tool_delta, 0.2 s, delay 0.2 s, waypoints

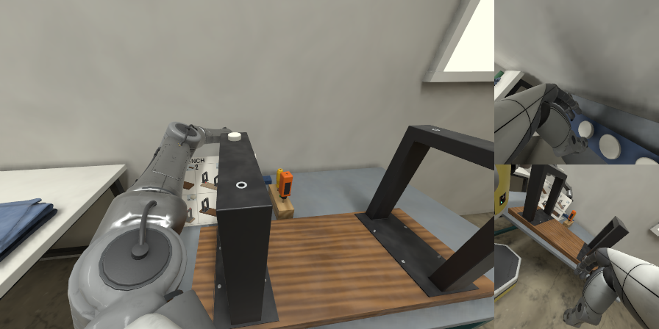R 522 251 -212, 0 100 0, -15 0 99, 68, tips 12 8 134, 24 93 135, 7 93 135, -12 94 131. L -141 533 794, 2 100 -7, 90 -5 -44, 45, tips 14 -20 134, 26 -81 136, 7 -81 135, -11 -43 71. Base. Head 45 30. Camera 1262, 0 50 87, 100 0 0

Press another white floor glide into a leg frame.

R500499500500500500501t500501500i500499500m500501500r500500500 L500500523500500500501t500500500m500499500r500500500 B500500500
